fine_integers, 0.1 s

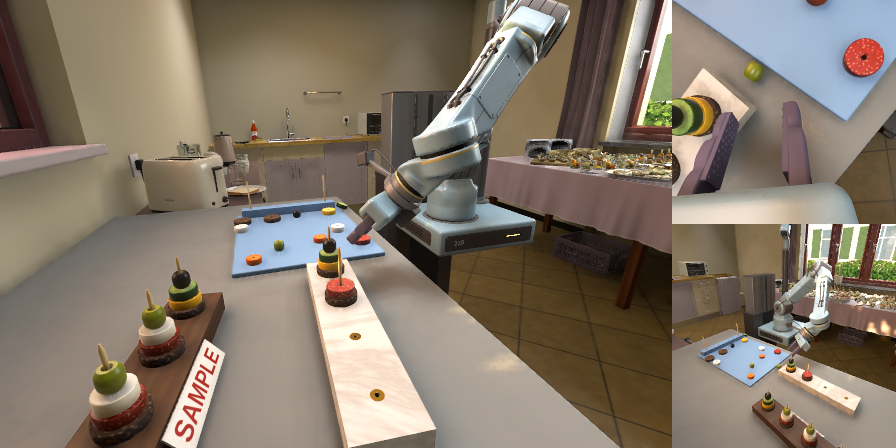R 394 -399 77, -47 -48 -74, -72 69 0, 41. Camera 903 -577 269, -92 22 -32, 24 97 -4
39375,-39947,7726,9521,-22399,3669,4076

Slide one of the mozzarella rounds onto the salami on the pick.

34724,-38999,7325,8195,-22827,3165,4076
